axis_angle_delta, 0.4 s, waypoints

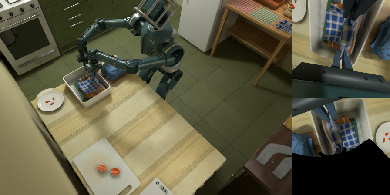R 557 -193 929, 18 34 -92, 98 4 20, 8. L 546 -91 928, 21 3 -98, -97 -8 -21, 7. Base. Camera 840 1020 2180, -33 -47 -82, -82 57 1

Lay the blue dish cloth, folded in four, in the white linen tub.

right position: 3.9 -0.2 -3.3; rotation: -0.17 -0.68 -0.72 3.8; gripper: 0.5
left position: 4.2 -0.3 -3.2; rotation: -0.51 -0.72 -0.47 3.8; gripper: 0.6
base: 0.0 0.0 0.0
